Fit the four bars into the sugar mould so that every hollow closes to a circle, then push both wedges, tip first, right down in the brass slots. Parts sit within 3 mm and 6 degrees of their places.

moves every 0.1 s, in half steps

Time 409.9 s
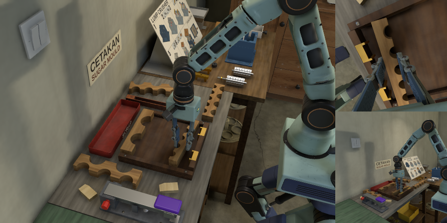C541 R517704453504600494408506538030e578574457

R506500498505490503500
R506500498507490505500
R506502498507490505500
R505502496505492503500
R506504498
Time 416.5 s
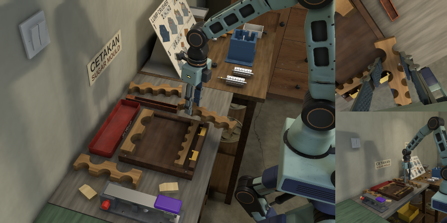C541 R525691487500600500563500578044e589570457

R475500476500568500500
R475500476500570500500
R473500476500570500500
R473500476498570501500
R474500475498570501500
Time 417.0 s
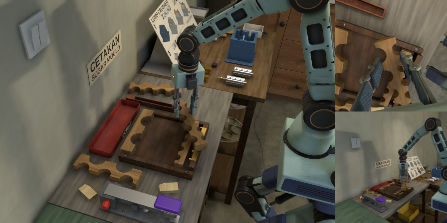C541 R518692481500600500596500528044e585571454

R474500477500568500500
R477502478500564500500
R483514483498548501500
R488522489498530501500
R495516497
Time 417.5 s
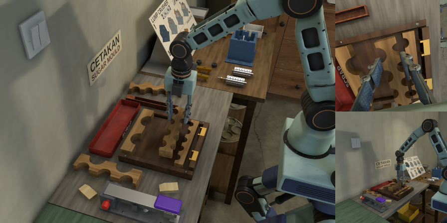C541 R512695475500600500596500472044e580573451

R500504500500504500500
hold
hold
R498512501
R497526503498502501500
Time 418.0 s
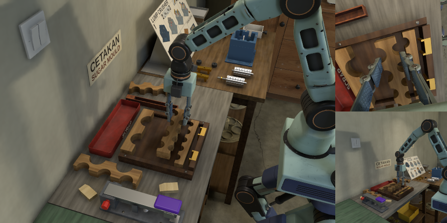C541 R512696475500600500595500470044e578573451

R497532503
R500532500
R499530498
R500526500
R500514500
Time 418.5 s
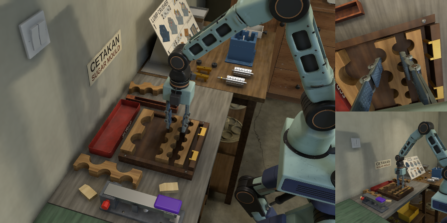C541 R511705475499600500595500469044e573576452

hold
hold
R500500500500500500510
R500500500500500500506
hold
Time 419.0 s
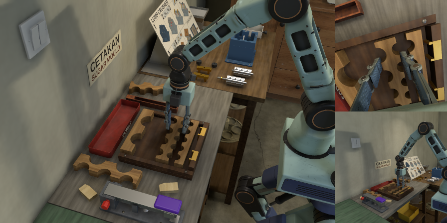C541 R511705475499600500595500469050e573576452

hold
R500488500
R500462500
R499444514500508500500
R495440538502522499500
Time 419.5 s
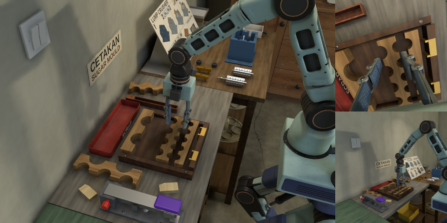C541 R511698476499600500594501467050e577574452

R485456564500538500500
R481484585499552498500
R480502596499558498500
R478506600500560500500
R479504600501560502500
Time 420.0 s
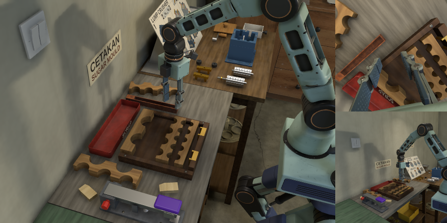C541 R506693499500600499569500427050e570579458

R478506600501560502500
R480506599500558500500
R478504600502558499500
R477504599503560500500
R479504597501560502500
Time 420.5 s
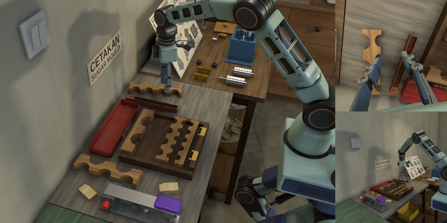C541 R500694527501600500518500402050e557591469

R483510581501548502500
R489520556501532502500
R493520526501516502500
hold
R500502500
